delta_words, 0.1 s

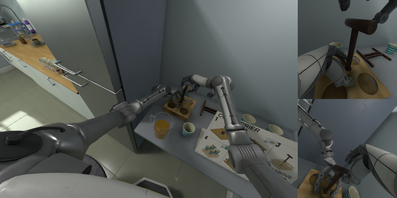R 254 535 568, -30 91 31, -63 -42 65, 48, tips 13 19 134, 26 83 135, 7 83 135, -11 43 71. L 252 695 573, 57 74 -35, -59 7 -80, 56, tips 13 -15 134, 26 -87 135, 7 -87 136, -11 -44 71. Base. Head 17 49. Camera 769, 0 75 66, 100 0 0

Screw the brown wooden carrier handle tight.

R left 15 near 7 tipaway 0 close 1t500500500i500500500r500500500 L left 1 down 6 near 1 tipaway 0 open 2t500503500i500500500m499500499r500500500 B500500500 E500500
